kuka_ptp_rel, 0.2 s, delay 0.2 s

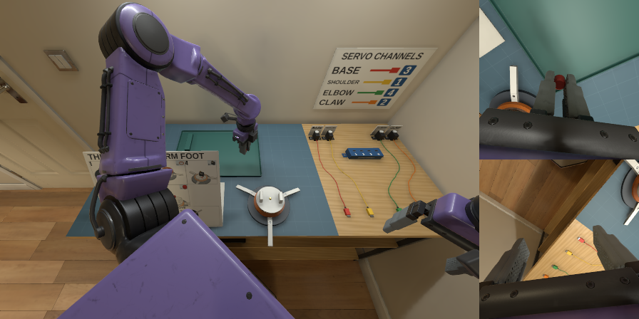R joints 148 42 53 119 100 94 -149, 399 -147 1116, 0 0 -100, 0 100 0, 94. L joints 144 34 2 105 -30 -51 -58, 478 368 926, -1 0 -100, 100 7 -1, 16. Torso joints 770. Base. Head 43 52. Camera 107 52 1479, 45 42 -79, 68 -73 0

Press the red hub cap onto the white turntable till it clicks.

R: PTP_REL {A1 0.10, A2 0.13, A3 -0.01, A4 0.15, A5 -0.02, A6 0.02, A7 0.03}
L: PTP_REL {A1 1.12, A2 -7.56, A3 3.52, A4 5.44, A5 2.83, A6 5.31, A7 8.90}
L: GRIP(0.0)
